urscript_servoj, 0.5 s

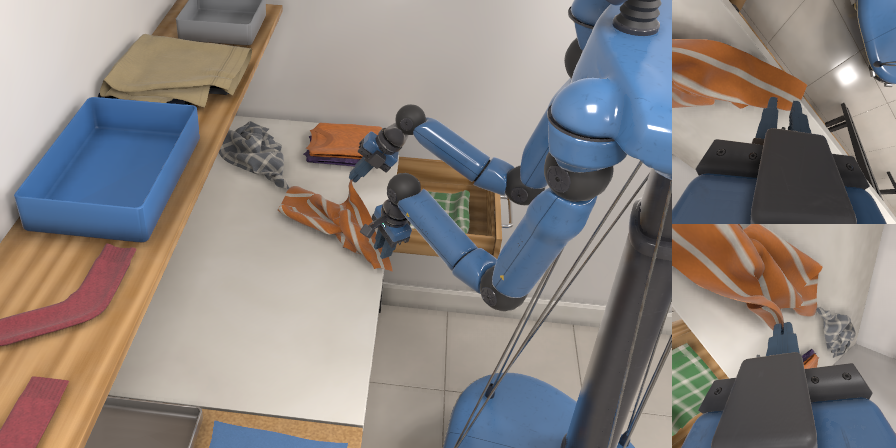R joints 9 8 106 11 -80 -107, 599 -256 874, 58 10 -81, 80 13 59, 2. L joints -34 11 98 2 -93 -98, 469 -59 814, 20 -18 -96, -71 65 -27, 20. Torso joints 646. Base. Camera 149 1446 2083, 22 -76 -62, -96 -29 2
servoj([0.1578, 0.1465, 1.8524, 0.1933, -1.3946, -1.8687]) # right
rq_move(250) # right
servoj([-0.5988, 0.1836, 1.7190, 0.0342, -1.6271, -1.7092]) # left
rq_move(201) # left
set_torso([0.646])
set_base([0.000, 0.000, 0.0000])

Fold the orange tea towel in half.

servoj([0.1638, 0.2502, 1.7121, 0.1970, -1.3597, -1.8810]) # right
rq_move(255) # right
servoj([-0.5681, 0.2822, 1.5818, 0.0424, -1.5882, -1.7393]) # left
set_base([-0.034, 0.010, -0.0026])
